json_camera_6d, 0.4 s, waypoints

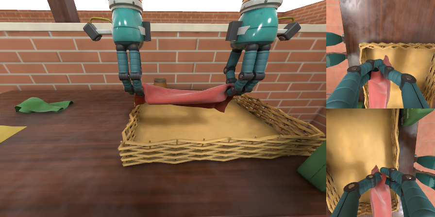R 175 -49 269, 0 89 46, 1 46 -89, 0, tips 0 -6 143, 12 7 145, -12 7 146. L -66 -48 269, 1 89 45, -1 -45 89, 0, tips 0 3 143, 12 -2 144, -12 -9 146. Base. Head 0 29. Camera 260, 0 -88 -48
{"right": {"position": [0.175, -0.049, 0.269], "rotation": [1.000, -0.005, 0.011, 0.012, 0.460, -0.888], "gripper": 0.000, "thumb": [0.000, -0.006, 0.143], "index": [0.012, 0.007, 0.145], "middle": [-0.012, 0.007, 0.146]}, "left": {"position": [-0.066, -0.048, 0.269], "rotation": [-1.000, 0.012, -0.009, -0.013, -0.450, 0.893], "gripper": 0.000, "thumb": [0.000, 0.003, 0.143], "index": [0.012, -0.002, 0.144], "middle": [-0.012, -0.009, 0.146]}, "base": [0.000, 0.000, 0.000], "head": [0.001, 0.500]}

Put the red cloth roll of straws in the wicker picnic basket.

{"right": {"position": [0.176, -0.049, 0.269], "rotation": [1.000, -0.004, 0.012, 0.012, 0.460, -0.888], "gripper": 0.000, "thumb": [0.000, 0.008, 0.136], "index": [0.012, -0.005, 0.140], "middle": [-0.012, -0.005, 0.140]}, "left": {"position": [-0.066, -0.048, 0.269], "rotation": [-1.000, 0.012, -0.009, -0.014, -0.450, 0.893], "gripper": 0.000, "thumb": [0.000, -0.009, 0.136], "index": [0.012, 0.006, 0.140], "middle": [-0.012, 0.005, 0.140]}, "base": [0.002, -0.018, -0.001], "head": [0.001, 0.500]}
